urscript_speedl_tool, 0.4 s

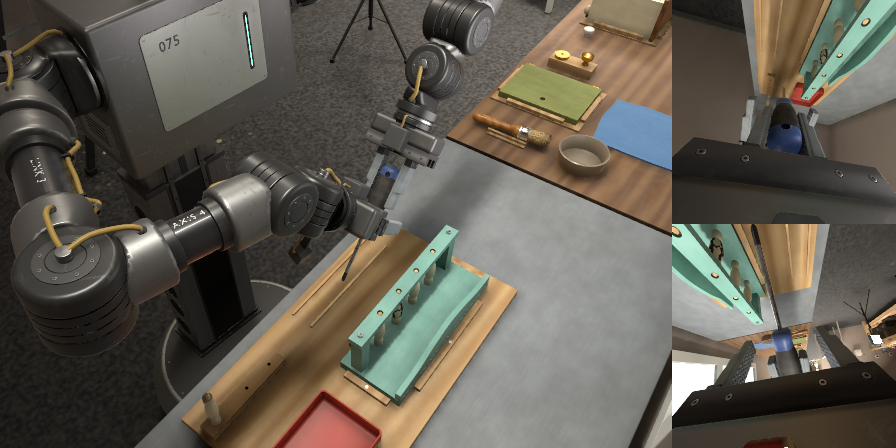R 41 691 651, 43 71 56, -80 0 61, 84. L 57 669 670, -40 74 -54, 80 0 -61, 33. Base. Camera 925, -1 74 67, 100 2 0

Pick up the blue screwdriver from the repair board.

speedl(in_tool([0.000, 0.000, 0.000, 0.00, 0.00, 0.00]), a=5) # right
rq_move(59) # right
speedl(in_tool([0.001, 0.005, -0.009, 0.01, 0.05, 0.12]), a=5) # left
rq_move(255) # left
set_base([0.000, 0.000, 0.000])
